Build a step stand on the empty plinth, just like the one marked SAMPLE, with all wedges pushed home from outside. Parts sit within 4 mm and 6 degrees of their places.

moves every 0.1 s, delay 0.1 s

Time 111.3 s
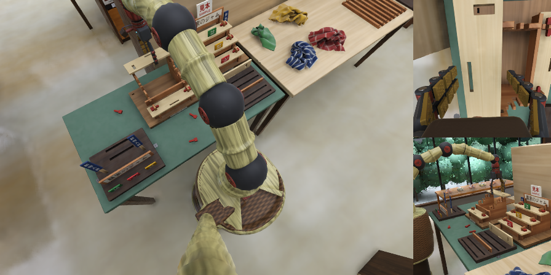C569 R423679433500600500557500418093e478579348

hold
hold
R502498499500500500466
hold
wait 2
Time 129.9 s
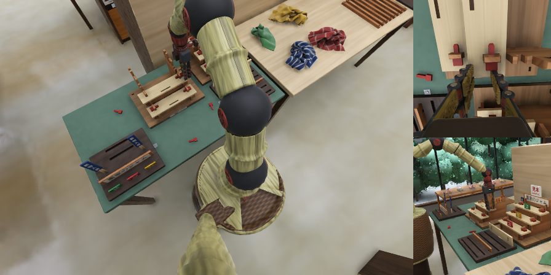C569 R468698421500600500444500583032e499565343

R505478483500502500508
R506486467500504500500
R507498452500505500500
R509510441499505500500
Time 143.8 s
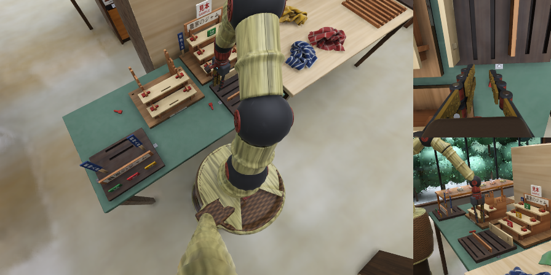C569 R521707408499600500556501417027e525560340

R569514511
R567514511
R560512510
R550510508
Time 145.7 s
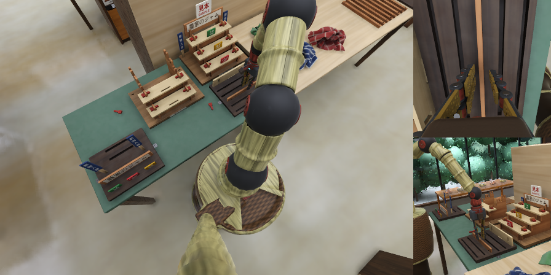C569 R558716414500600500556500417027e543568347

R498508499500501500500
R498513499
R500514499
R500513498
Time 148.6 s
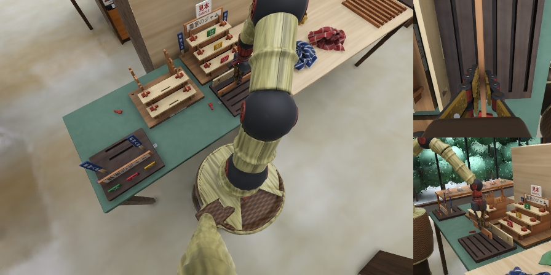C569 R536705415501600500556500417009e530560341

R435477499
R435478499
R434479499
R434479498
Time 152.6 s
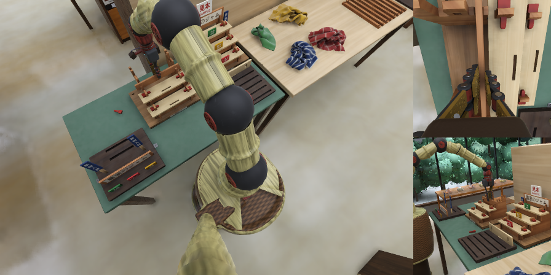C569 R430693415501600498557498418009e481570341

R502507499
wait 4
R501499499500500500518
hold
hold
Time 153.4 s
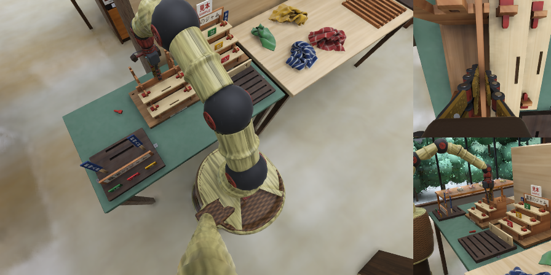C569 R430696415501600498557498418009e480571341

hold
hold
hold
hold
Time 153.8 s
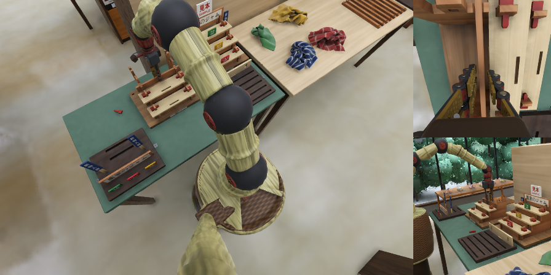C569 R430696415501600498557498418025e480572342

hold
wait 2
R502489499
R502479500
R505471501
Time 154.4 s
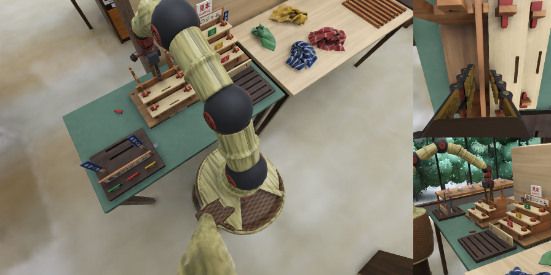C569 R430694414501600498557498418027e480571341

R511471502
R525478506
R539486510
R554495515
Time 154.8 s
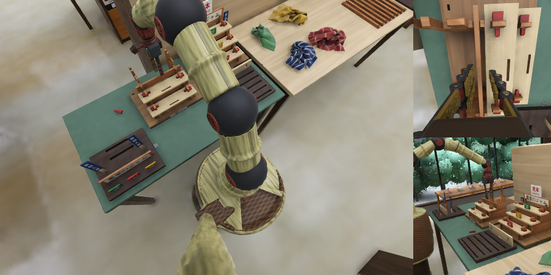C569 R439685417501600498557498418027e487564339

R562500517
R567505517
R567507517501500500500
R566508518
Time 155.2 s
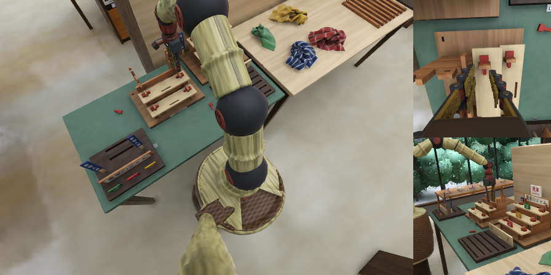C569 R460686423500600498557498418027e495562341

R565509517
R565510517
R565510516
R565510516501500499500
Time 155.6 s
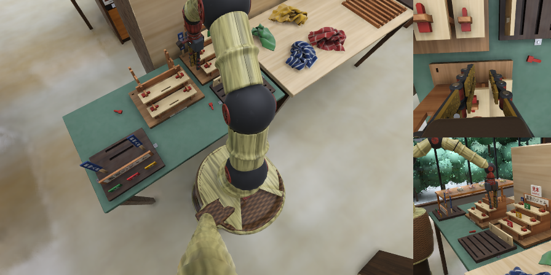C569 R489691430499600498557499418027e510563346

R565509517
R565510517
R564511516
R562514515501500499500
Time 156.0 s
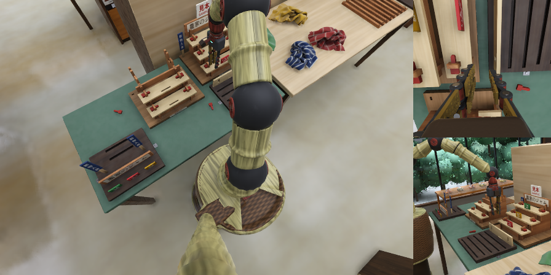C569 R515696437499600499557499418027e522567351

R559516515
R550518512
R539518509
R524517505
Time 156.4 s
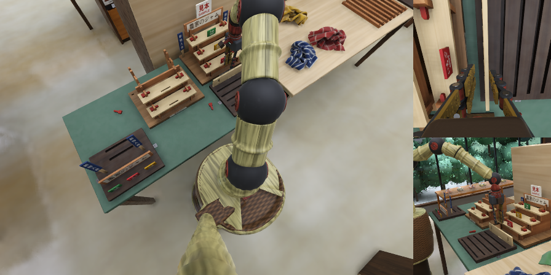C569 R535703442499600499556500417027e531574357

R512514503
R503507500501501500500
hold
R500498498501500500500
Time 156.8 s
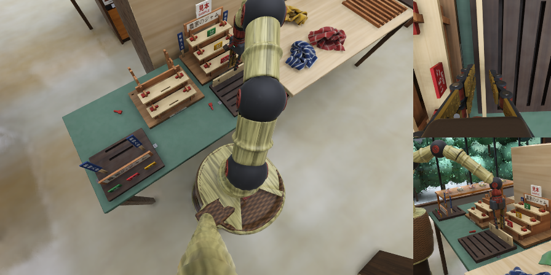C569 R539708443499600500556500417027e533577358

R500498498
hold
R499500499
R498504497
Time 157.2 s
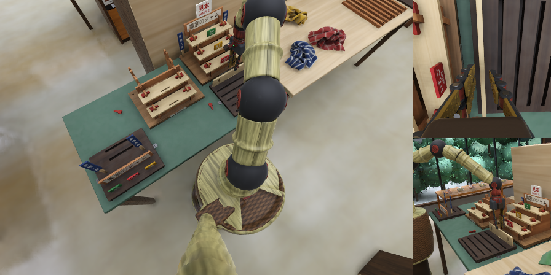C569 R539708444500600500556500417027e533577358

R498511496501500499500
R499517497
R499518498
R500515499
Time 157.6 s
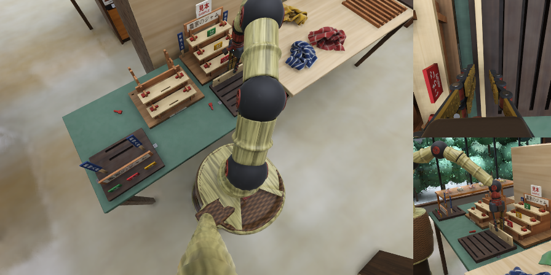C569 R539714443500600501556500417027e533580360

R500508499
R500503498
hold
hold
R500498498500500500473
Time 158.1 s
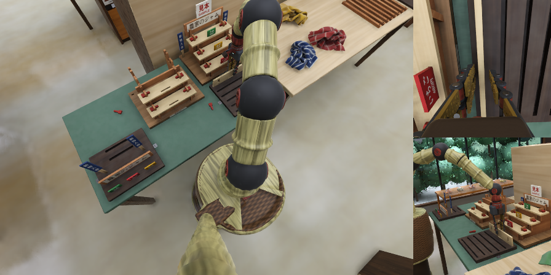C569 R538717443500600501556500417027e533581361

hold
hold
hold
hold
hold
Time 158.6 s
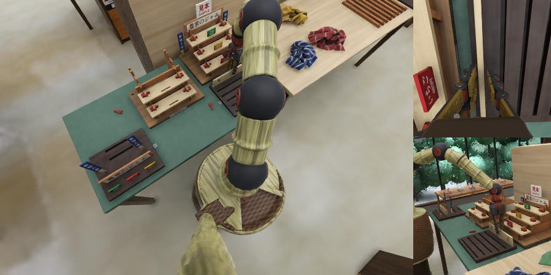C569 R539717443500600501556500417010e533581361

hold
hold
hold
hold
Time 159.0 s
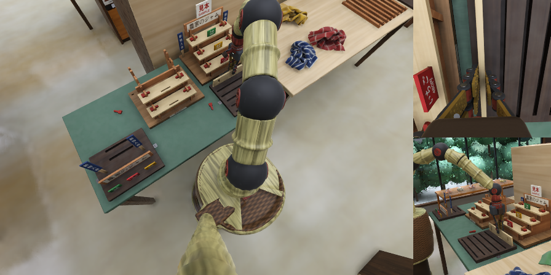C569 R539717443500600501556500417009e533581361

hold
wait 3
R498497497
hold
hold
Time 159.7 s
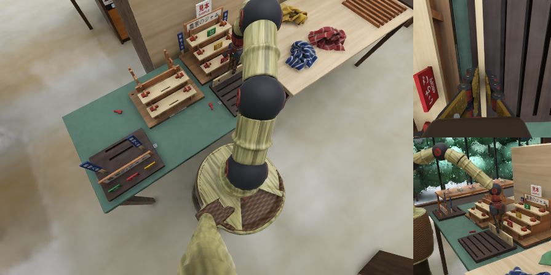C569 R538717442500600501556501417009e533581360

hold
R499488498
R499476498
R496456497500498501500
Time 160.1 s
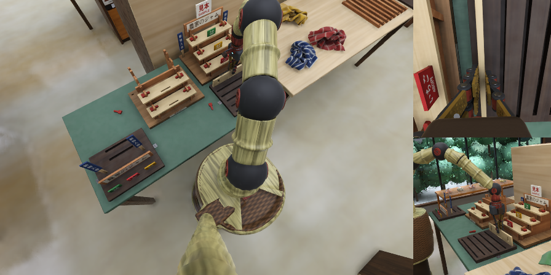C569 R538715442501600501556500417009e532578358

R491443496500495501500
R482435497500489500500
R471436495499482500500
R458443494499471499500
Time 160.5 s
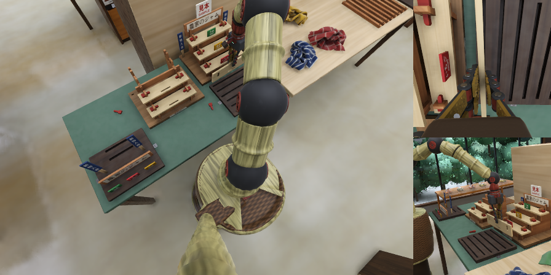C569 R535697442500600502562501422009e530569353

R450452492499463499500
R447465491500458499500
R449475491502456500500
R453485492506455500500
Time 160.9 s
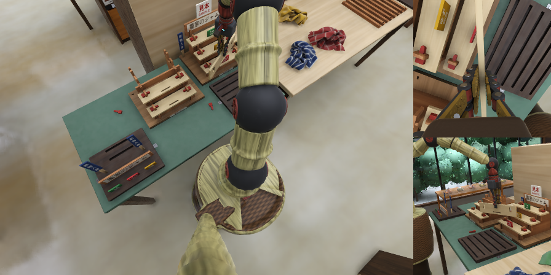C569 R517678439501600501591500458009e522559345

R456489493512456500500
R459491493517458499500
R460490493520459498500
R460491493522460496500
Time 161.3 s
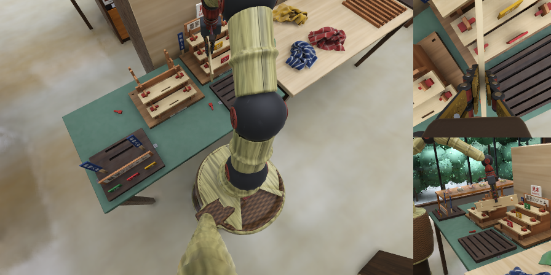C569 R497673437497598519597498524009e515551333

R460491494523461495500
R461491494525463493500
R462491495527464492500
R461491494528466491500
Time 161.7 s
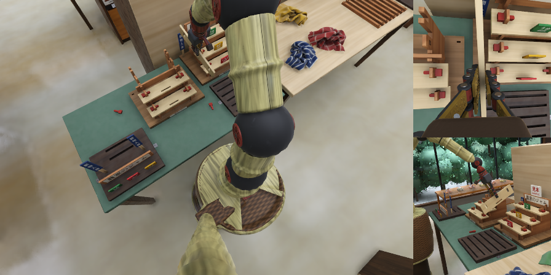C569 R482670435488588546571475566009e513547321

R460491494530467490500
R459491494532469489500
R458491493534471488500
R457491493536474487500
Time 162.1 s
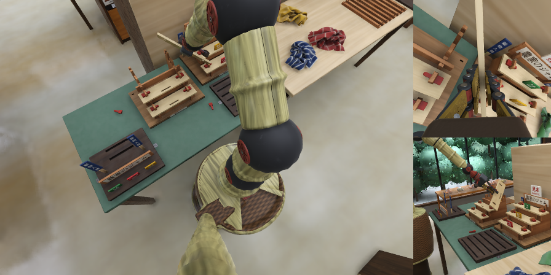C569 R466668434474567570533438571009e510549315

R455492492537476487500
R453496492538477489500
R451499492537478492500
R450506491533482497500
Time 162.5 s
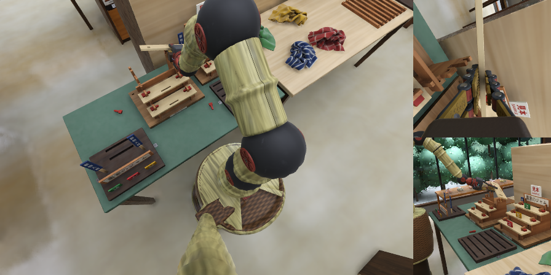C569 R448666432457533584499407537009e503560320

R452512490527487502500
R459521490519492505500
R469526492512496506500
R483525495506498505500
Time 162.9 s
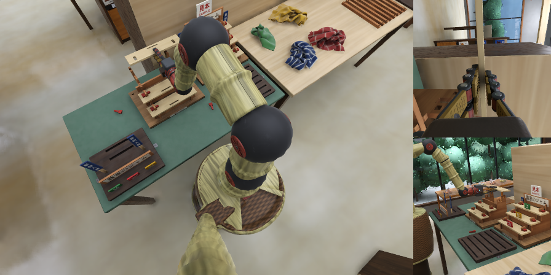C569 R430672429444505583497400504009e492578330

R493520497
R500509499501500501500
R502503499
hold
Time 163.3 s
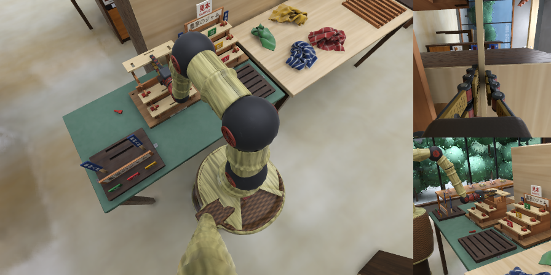C569 R427679428444500583500400500009e490584332

Re490498516
hold
hold
hold
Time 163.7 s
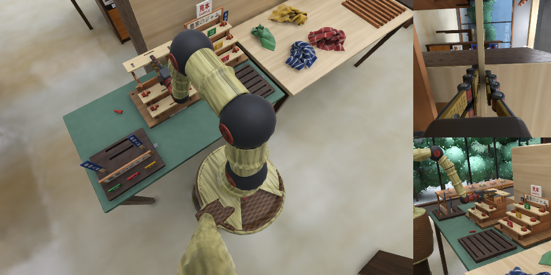C569 R426679428444500583500400500009e488584334

Re495501509
Re495501509
R502499500
R503499500
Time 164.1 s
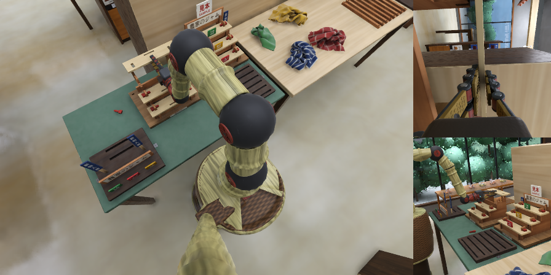C569 R426679428444500583500400500009e488584334

hold
hold
hold
R500502500501499501500
R499505501
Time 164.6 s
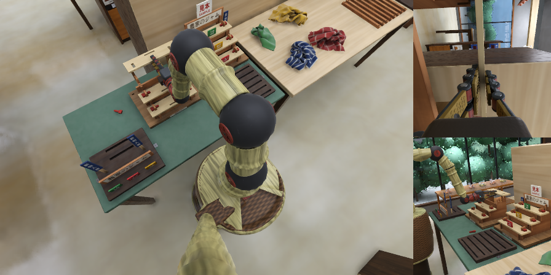C569 R427679428444500583500400500009e489584334

R500507501
R501502501
R502500499501500500500
hold
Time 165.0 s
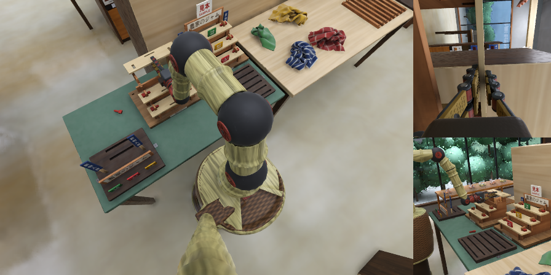C569 R426682428443499582501400499009e488587336

R501499499
hold
hold
R501499500500500500515
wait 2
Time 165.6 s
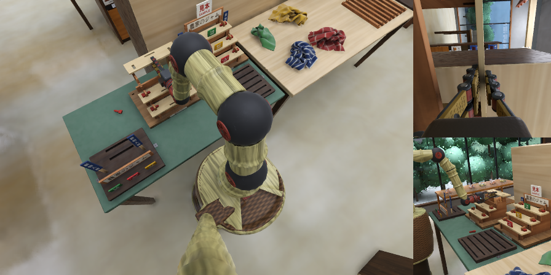C569 R426682428443498582501400499009e488587336

hold
hold
hold
hold
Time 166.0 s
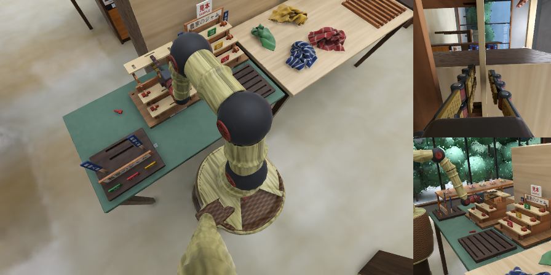C569 R426682428443499582501400499024e488587336

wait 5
R501498500
hold
hold
hold
R507499491
R513498483
R516496479
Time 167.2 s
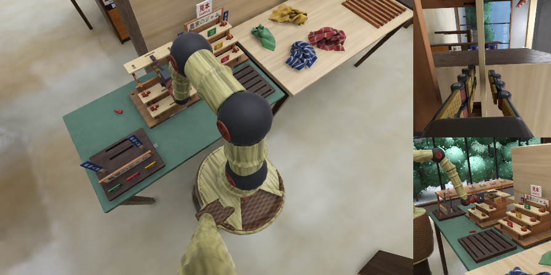C569 R427682428443499582501400499024e488587336

R513489482499500500540
R508479489495500497540
R503466497491501494540
R500463501484502488540
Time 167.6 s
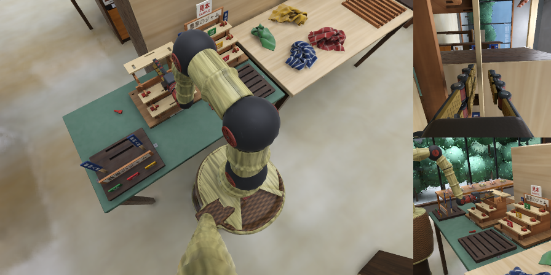C569 R432677420443504582498400503024e493575328

R500472501476502483540
R497482505471502480540
R495490509469501479540
R491496513469500479540
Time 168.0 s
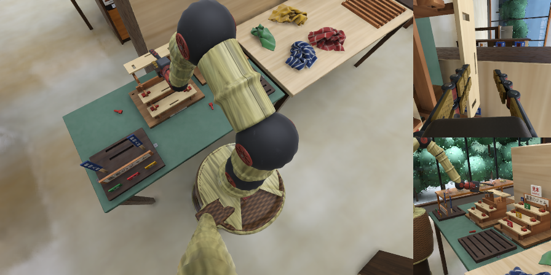C569 R431669422449536578480407530049e498557319

R491500515470500479535
R491502515470500479500
R491503514471499480500
R491503513470499481500
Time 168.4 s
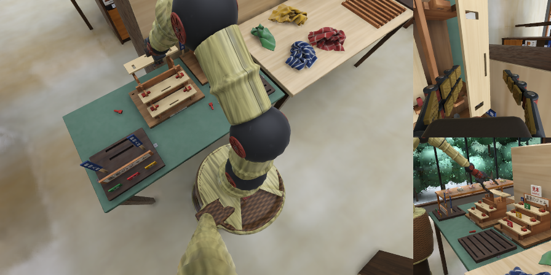C569 R427669428468580550455440567089e494552324

R492504512471500481500
R494504511474500483500
R496506508477499485500
R499508504482499489500
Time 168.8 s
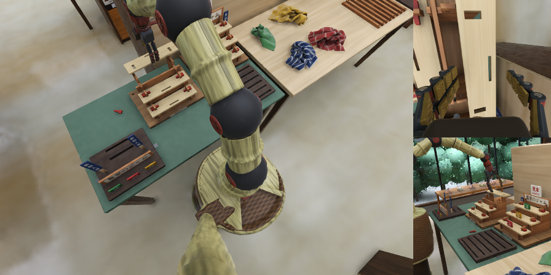C569 R423670433490598515445482581093e483567341

R500507502487500492500
R501505500
R502501499498500499500
hold
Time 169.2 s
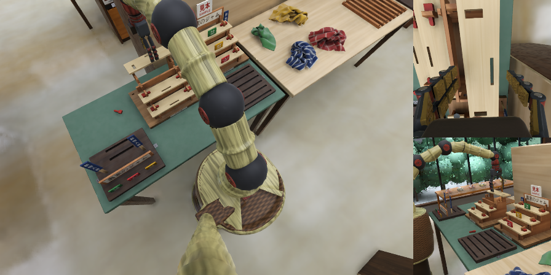C569 R423673433500600500444500583093e479576347

R502499499
hold
hold
hold
